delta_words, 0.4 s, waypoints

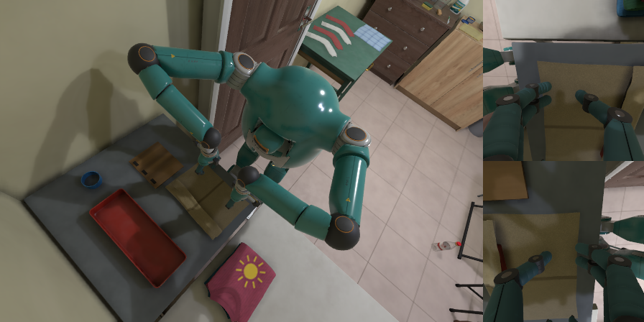R 29 878 435, 2 100 2, 66 -2 75, 35, tips 0 -27 145, 12 26 146, -12 26 146. L 156 882 301, 1 100 0, -69 1 -73, 36, tips 0 27 146, 12 -26 147, -12 -26 147. Base. Camera 924, 17 86 48, 98 -20 0

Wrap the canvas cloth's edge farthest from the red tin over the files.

R right 1 down 17 away 1 tipaway 0 open 1t500500500i500500500m500500500 L right 11 down 16 away 12 tipaway 0 close 1t500500500i500500500m500500500
